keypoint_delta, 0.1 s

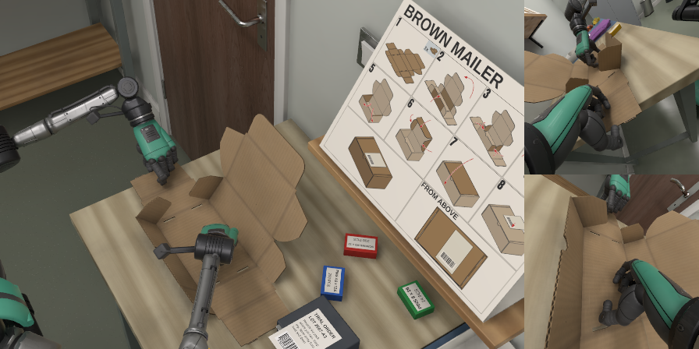R -111 1284 903, 2 100 2, -4 -2 100, 24, tips 18 18 106, 17 70 108, 6 44 74, -10 40 66, -22 39 60. L -256 1284 1142, 8 99 -13, -53 15 84, 22, tips 17 -20 108, 17 -71 108, 6 -43 74, -10 -40 66, -21 -39 60. Base. Camera 2083, 0 74 67, 100 1 0

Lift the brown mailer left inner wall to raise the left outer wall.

R501517498498500489497501503t502496501i498507504m500500500r500500500l501500500 L508500491507499487493503510t500496498i500500499m500500500r500500500l501500499
